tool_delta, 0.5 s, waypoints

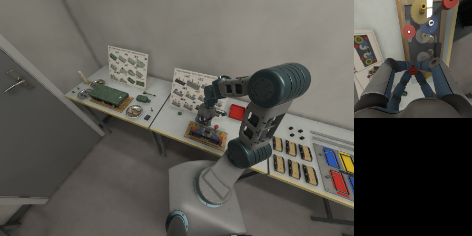R 178 656 440, 0 100 0, -96 1 -29, 19, tips 0 -18 158, 19 0 157, 0 20 157, -19 0 157. Base. Camera 755, 0 82 58, 100 0 0

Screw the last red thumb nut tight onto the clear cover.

R499500501500500639485t500508496i488500494m500488494r511500495 B500500500
